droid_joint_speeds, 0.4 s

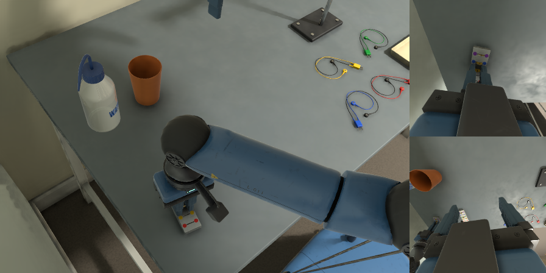R joints -24 54 39 0 -93 24, 657 45 223, 0 0 -100, 0 -100 0, 94. L joints 22 7 81 0 -88 -38, 448 363 25, 0 0 -100, -28 -96 0, 13. Torso joints 790. Camera 227 581 707, 37 -43 -82, -69 -72 7

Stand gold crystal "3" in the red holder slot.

[0.00, 0.00, 0.01, 0.00, 0.00, 0.00, 0.00, 0.00, 0.00, 0.00, 0.00, 0.00, 0.00, 0.70, 0.000]
